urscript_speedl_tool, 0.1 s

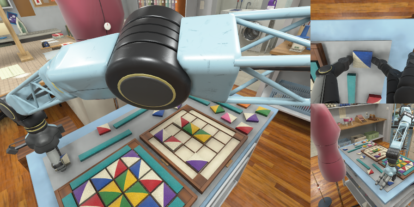R -412 531 381, 0 100 0, -62 0 79, 52, tips 0 -39 176, 30 125 157, 0 37 179, -30 124 157. Base. Camera 563, -3 58 81, 100 5 0

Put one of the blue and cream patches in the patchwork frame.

speedl(in_tool([0.002, 0.000, -0.032, 0.00, 0.00, 0.00]), a=5)
rq_move(192)
set_thumb([0.000, 0.000, 0.000])
set_index([0.000, -0.015, 0.010])
set_middle([0.000, 0.000, 0.000])
set_ring([0.000, -0.025, 0.019])
set_base([0.000, 0.000, 0.00])
